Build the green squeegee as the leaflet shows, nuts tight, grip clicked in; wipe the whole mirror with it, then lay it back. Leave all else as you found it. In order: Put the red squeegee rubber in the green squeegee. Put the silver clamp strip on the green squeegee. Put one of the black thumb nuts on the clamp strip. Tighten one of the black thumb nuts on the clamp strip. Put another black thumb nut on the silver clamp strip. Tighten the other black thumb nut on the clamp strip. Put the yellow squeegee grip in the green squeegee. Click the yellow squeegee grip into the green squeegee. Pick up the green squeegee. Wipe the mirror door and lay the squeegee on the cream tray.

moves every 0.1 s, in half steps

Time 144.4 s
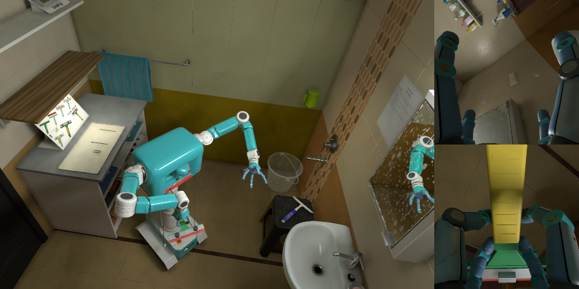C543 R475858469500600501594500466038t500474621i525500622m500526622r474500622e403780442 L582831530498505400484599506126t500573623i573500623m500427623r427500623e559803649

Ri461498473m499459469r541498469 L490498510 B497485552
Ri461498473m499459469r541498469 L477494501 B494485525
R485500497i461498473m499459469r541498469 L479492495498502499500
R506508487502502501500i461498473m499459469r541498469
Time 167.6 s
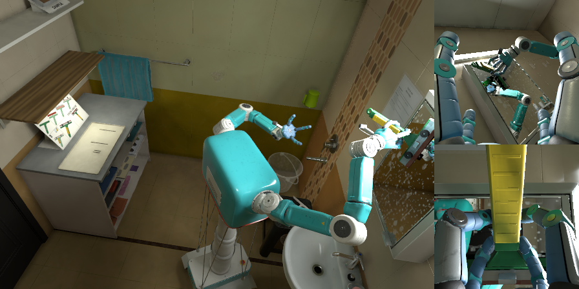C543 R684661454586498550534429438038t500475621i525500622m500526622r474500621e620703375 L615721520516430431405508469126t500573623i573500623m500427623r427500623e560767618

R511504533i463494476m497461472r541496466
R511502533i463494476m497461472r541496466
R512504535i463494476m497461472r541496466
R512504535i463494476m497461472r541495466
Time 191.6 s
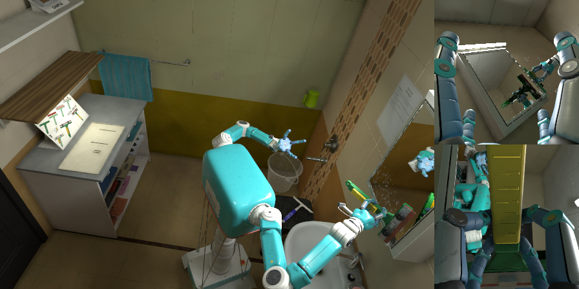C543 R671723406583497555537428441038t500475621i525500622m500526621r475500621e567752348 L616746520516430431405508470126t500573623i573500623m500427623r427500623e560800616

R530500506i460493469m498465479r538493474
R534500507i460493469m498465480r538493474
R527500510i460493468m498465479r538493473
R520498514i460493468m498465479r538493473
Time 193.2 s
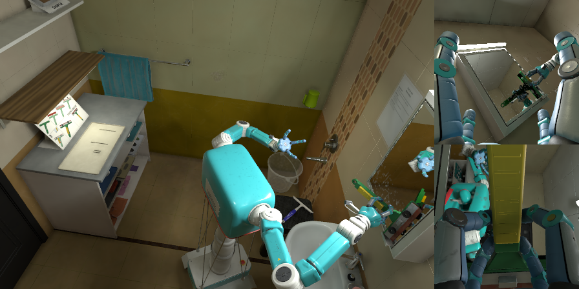C543 R678723409583498555537428441037t500475621i525500622m500526621r475500621e575747349 L616746520516430431405508470126t500573623i573500623m500427623r427500623e560800616

R509502556499498502500i460493468m498465480r538493475
R509502560i460493468m498465480r538493475
R508504562i460493468m498465480r538493475
R509506560i460493468m498465480r538493475
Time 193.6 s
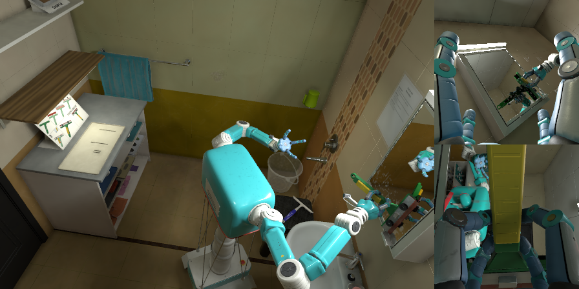C543 R680722418584498555537429441037t500475621i525500622m500526621r475500621e578742350 L616746520516430431405508470126t500573623i573500623m500427623r427500623e560800616

R509508560i460493468m498465480r538493475
R509510560i460493468m498466480r538493475
R511512557497498500500i460493468m498465480r538493475
R510512551i460493468m498465480r538493474
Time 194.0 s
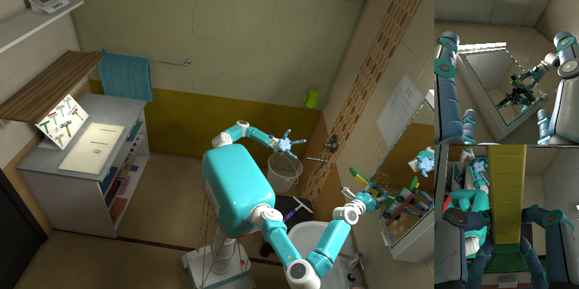C543 R681723427584498554536428440037t500475621i525500622m500526621r475500621e588743351 L616746520516430431405508470126t500573623i573500623m500427623r427500623e560800616

R508514550500498500500i460493468m498465480r539493474
R510514549i460493468m498465480r538493475
R510512549i460493468m498465480r538493475
R510506549i460493468m498465480r538493475
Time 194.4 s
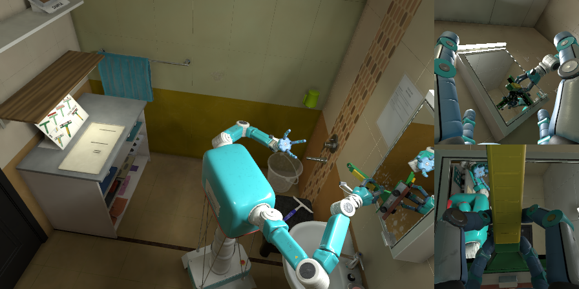C543 R682724435584497554536428440038t500475621i525500622m500526622r475500621e597744353 L616746520516430431405508470126t500573623i573500623m500427623r427500623e560800616

R510504544i460493468m498465480r539493474
R509504536i460493467m498465479r539493473
R505502523i460493467m498465479r539493473
R505502513i460493468m498465480r538493474
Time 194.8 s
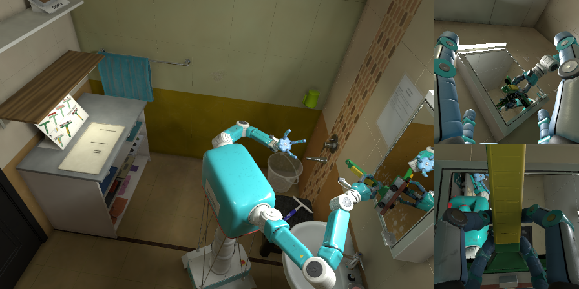C543 R682724440584498554536428441038t500475621i525500622m500526622r475500621e603745355 L616746520516430431405508470126t500573623i573500623m500427623r427500623e560800616

Ri460493468m498465480r538493475
Ri460493467m498465479r538493475
R506502509i460493467m498465479r538493475
R508502523i460493467m498465479r538493475
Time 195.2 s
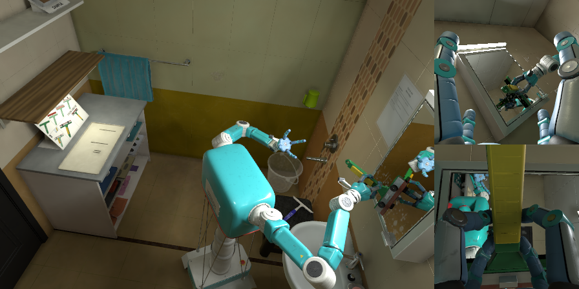C543 R682724441584498554536428441038t500475621i525500622m500526622r475500621e604745355 L616746520516430431405508470126t500573623i573500623m500427623r427500623e560800616

R509502536i460493467m498465479r538493474
R510504544i460493468m498465480r538493475
R511502547i460493467m498465479r538493474
R511502547i460493467m498465479r538493474
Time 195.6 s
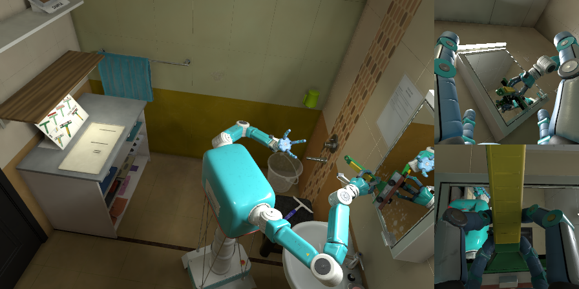C543 R683724448584498554536428441038t500475621i525500622m500526622r475500621e612746359 L616746520516430431405508470126t500573623i573500623m500427623r427500623e560800616

R511502547i460493467m498465479r538493474
R511502547i460493467m498465480r538493474
R511502547i460493467m498465479r538493474
R509502546i460493467m498465479r538493474
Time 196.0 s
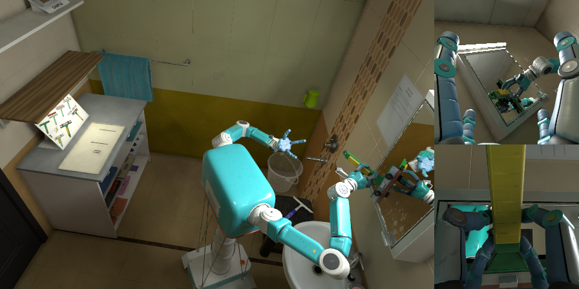C543 R684724456584498554536428441038t500475621i525500622m500526622r475500620e621747365 L616746520516430431405508470126t500573623i573500623m500427623r427500623e560800616

R509502546i460493467m498465479r538493474
R510502544i460493467m498465480r538493475e503500502
R510504544i460493467m498465480r538493475
R510504544i460493467m498465480r538493475
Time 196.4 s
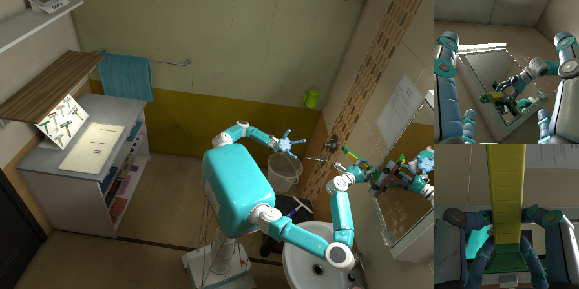C543 R685724465584498554536428441038t500475621i525500622m500526622r475500621e628746371 L616746520516430431405508470126t500573623i573500623m500427623r427500623e560800616

R512504545i460493467m498465480r538493475
R512504545i460493467m498465480r538493475
R509504546i460493467m498465480r538493475
R510502544i460493467m498465480r538493475
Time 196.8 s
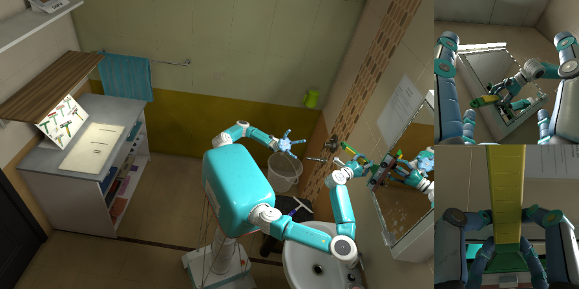C543 R686724472584498554536428441038t500475621i525500622m500526622r475500621e635747379 L616746520516430431405508470126t500573623i573500623m500427623r427500623e560800616

R510502544i460493467m498465480r538493475
R510504544i460494467m498465480r538493475
R510504544i460494467m498465480r538493475
R510504544i460494467m499465480r538493475
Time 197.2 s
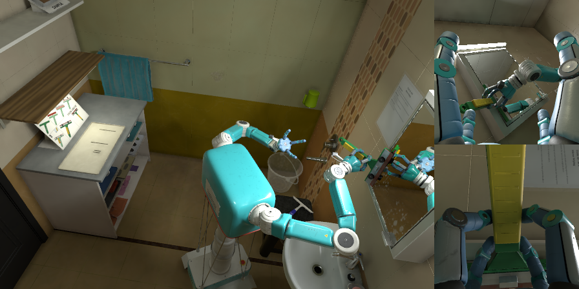C543 R688724480584498554536428441038t500475621i525500622m500526622r475500621e640747387 L616746520516430431405508470126t500573623i573500623m500427623r427500623e560800616

R512502543i460494467m499465480r538493475
R509504539i460494466m499465480r538493475
R508504533i460494466m499465479r538493475
R508502523i460494466m499465479r538493475
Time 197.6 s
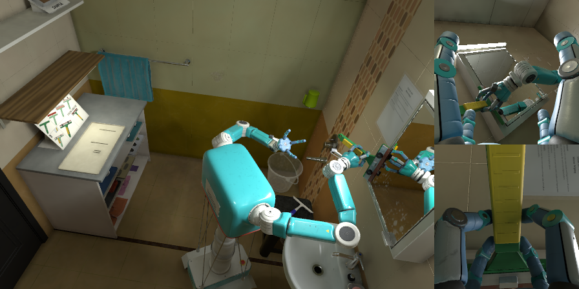C543 R688724488584498554536428441038t500475621i525500622m500526622r475500620e644747394 L616746521516430431405508470126t500573623i573500623m500427623r427500623e560800616

Ri460494466m499465479r538493475e485504465
Ri460494466m499465479r538493475
Ri460494466m499465480r537492476
R504504505i460494466m499465480r537492476
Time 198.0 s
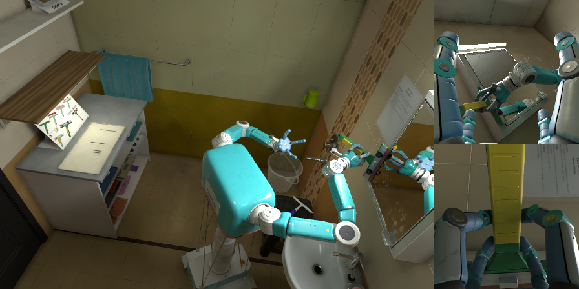C543 R688724488584497554536428441038t500475621i525500622m500526622r475500620e644746395 L616746520516430431405508470126t500573623i573500623m500427623r427500623e560800616

R491504509i460494466m499465480r537492476
R476502513i460494466m499465480r537492476
R461500509i460494466m499465479r537492476
R451500497i460494466m499465479r537492475
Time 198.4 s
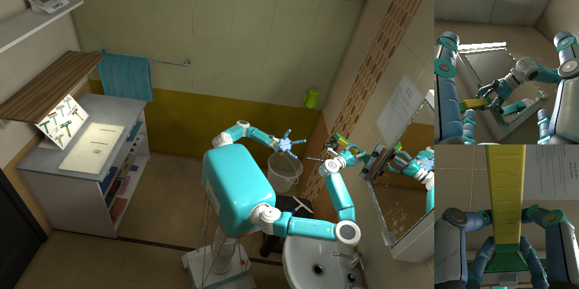C543 R682725489584498555537428441038t500475621i525500622m500526622r475500621e644745395 L616746521516430431405508470126t500573623i573500623m500427623r427500623e560800616

R451498465500496500500i460494466m499465479r537492475
R458496435500494500500i460494466m499465479r537492475
R461496416500492500500i460494466m499465479r537492475
R462496412500492500500i460494466m499465479r537492475
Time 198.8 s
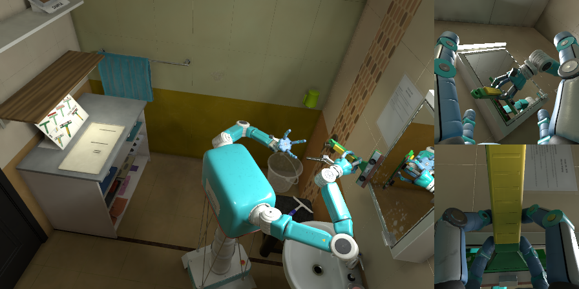C543 R674724476582498558539428442038t500475621i525500622m500526622r475500621e635745381 L616746520516430431405508470126t500573623i573500623m500427623r427500623e560800616

R460496415500492500500i460494466m499465479r537492475
R460496418499492502500i460494466m499465479r537492475
R461496416497494500500i460494466m499465479r537492475
R463496415498494499500i460494466m499465479r537492475
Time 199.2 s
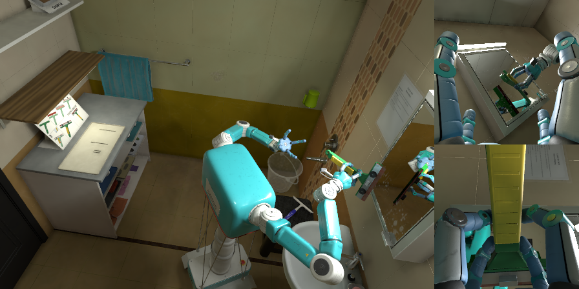C543 R664723453578498563542428445038t500475621i525500622m500526622r475500621e611744359 L616746520516430431405508470126t500573623i573500623m500427623r427500623e560800616

R463498417497492500500i460494466m499465479r537492475e296502428
R463500425498492503500i460494466m499465479r537492476e309508455
R468496431500494500500i460493466m499465479r537492476e343524472
R475494435501496498500i460493466m499465479r537492476e386550478
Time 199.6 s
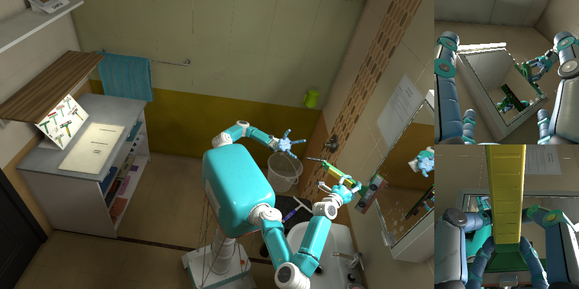C543 R656723437574499567546428448038t500475621i525500622m500526622r475500621e578746349 L616746520516430431405508470126t500573623i573500623m500427623r427500623e560800616

R476494434501496498500i460493466m499465479r537492476e421576480
R471496430500496500500i460493466m499465479r537492476e447598482
R467498432500494500500i460493466m499465479r537492476e473610486
R471500445499492502500i460493466m499465479r537492476
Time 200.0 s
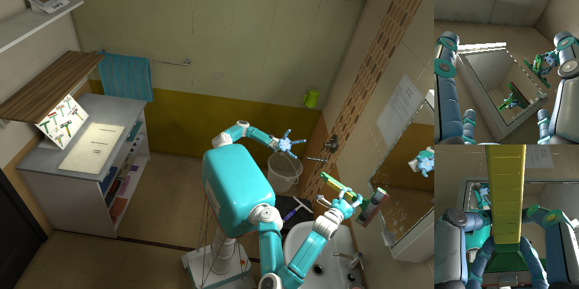C543 R649722418572497570547429449038t500475621i525500622m500526622r475500621e566761346 L616746520516430431405508470126t500573623i573500623m500427623r427500623e560800616

R479500458i460493466m499465479r537492476
R485498472497498500500i460493466m499465479r537492476
R493498485i460493466m499465479r537492476
R498498496498500499500i460493466m499465479r537492476
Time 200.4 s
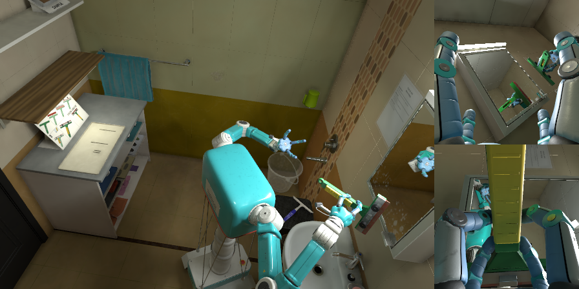C543 R646722411570498571549428450038t500475621i525500622m500526622r475500621e564769346 L616746520516430431405508470126t500573623i573500623m500427623r427500623e560800616

Ri460493466m499465479r537492476
Ri460493466m499465479r537492476
R501498508i460493466m499465479r537492476
Ri460493466m499465479r537492476
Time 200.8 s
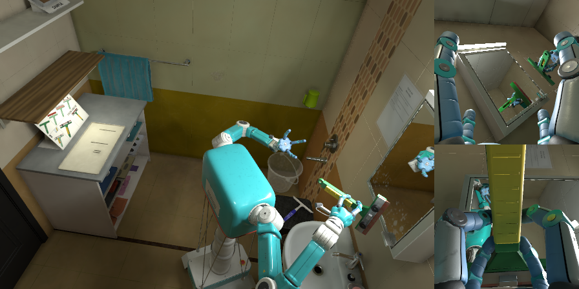C543 R646722411570498571549428450038t500475621i525500622m500526622r475500621e564770346 L616746520516430431405508470126t500573623i573500623m500427623r427500623e560800616

Ri460493466m499465479r537492476
R500496507i460493466m499465479r537492476
Ri460493466m499465479r537492476
Ri460493466m499465479r537492476
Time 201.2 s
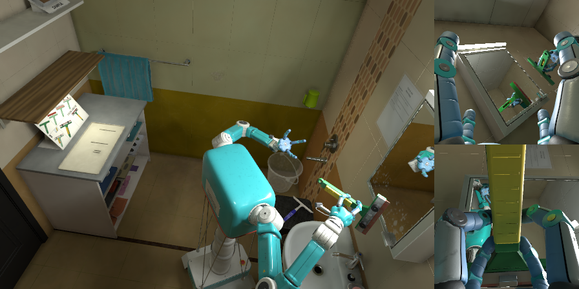C543 R646721411570498571549428450038t500475621i525500622m500526622r475500621e564770346 L616746520516430431405508470126t500573623i573500623m500427623r427500623e560800616

Ri460493466m499465479r537492476
Ri460493466m499465479r537492476
R503498507i460493466m499465479r537492476
R515498506500504500500i460493466m499465479r537492476
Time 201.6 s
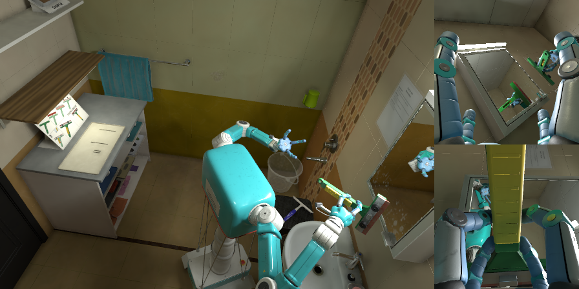C543 R646721411570498571548428450038t500475621i525500622m500526622r475500621e564770346 L616746520516430431405508470126t500573623i573500623m500427623r427500623e560800616

R530500502500510500500i460493466m499465479r537492476e509508501
R550502496500516500500i460493466m499465479r537492476e510498500
R565500495503518500500i460493466m499465479r537492476
R575502494503520500500i460493466m499465479r537492476
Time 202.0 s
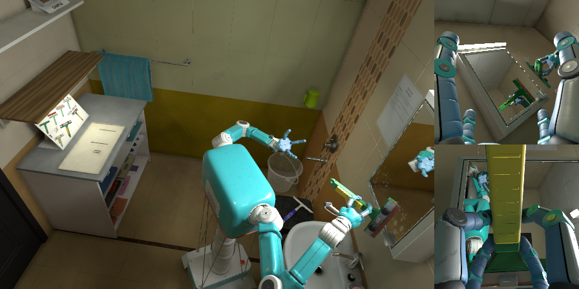C543 R658722409577497563543429444038t500475621i525500622m500526622r475500621e566765346 L616746520516430431405508470126t500573623i573500623m500427623r427500623e560801616

R578502494503522500500i460493466m499465479r537492476
R568502497500518500500i460493466m499465479r537492476
R556500501500510500500i460493466m499465479r537492476
R545498505i460493466m499465479r537492476
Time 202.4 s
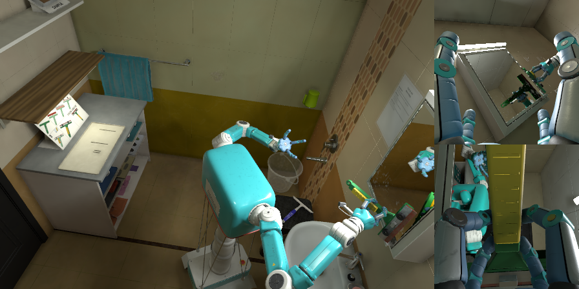C543 R672722406583496555537430439038t500475621i525500622m500526622r475500621e571756346 L616746520516430431405508470126t500573623i573500623m500427623r427500623e560801616

R537500507i460493466m499465479r537492476
R529500511i460493466m499465479r537492476
R521500515i460493466m499465479r537492476
R513500524i460493466m499465479r537492476
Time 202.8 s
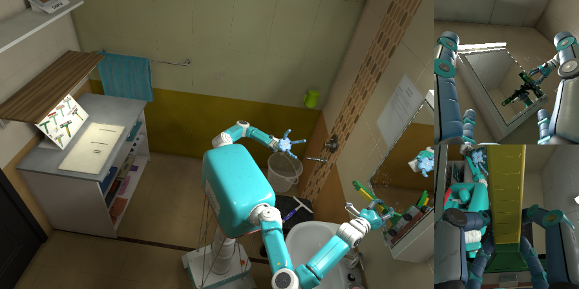C543 R678722406584496555537430439038t500475621i525500622m500526622r475500621e576754347 L616746521516430431405508470126t500573623i573500623m500427623r427500623e560801616

R508500530i459493466m499465479r537492476
R505500528i460493466m499465479r537492476
R504500522i460493466m499465479r537492476
Ri460493466m499465479r537492476
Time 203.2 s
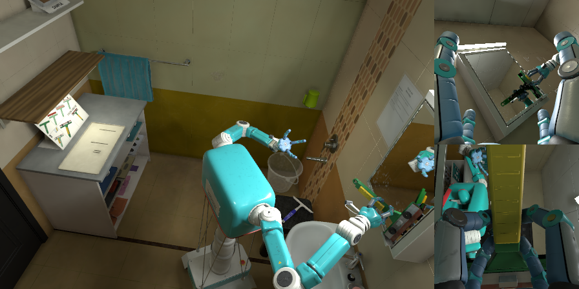C543 R678722409584496554536430439038t500475621i525500622m500526622r475500621e577752347 L616746520516430431405508470126t500573623i573500623m500427623r427500623e560801616

Ri459493466m499465479r537492476
R501502516i459493466m499465479r537492476
R491500516i459493466m499465479r537492476
R481500516i459493466m499465479r537492476
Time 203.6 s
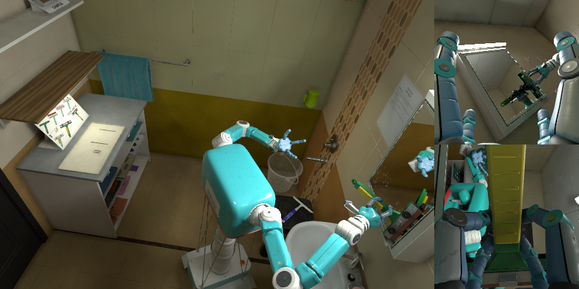C543 R677722409584496554537430439038t500475621i525500622m500526622r475500621e576752347 L616746520516430431405508470126t500573623i573500623m500427623r427500623e560800616

R485500504i460493466m499465479r537492476
R493498493i459493466r537492476
R507500497i459493466r537492476
R517500510i459493466r537492476
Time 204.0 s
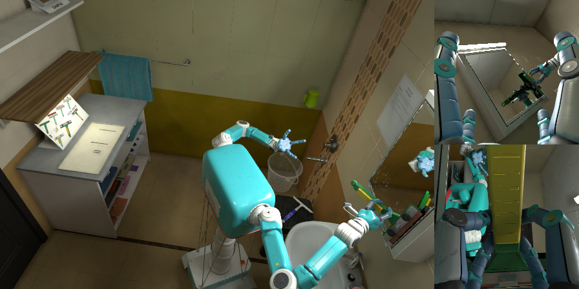C543 R676722406583496555537430439038t500475621i525500622m500526622r475500621e574754347 L616746520516430431405508470126t500573623i573500623m500427623r427500623e560800616

R517500524i459493466r537492476
R510500531i459493466r537492476
R502500528i459493465r537492476
Ri459493465r537492476
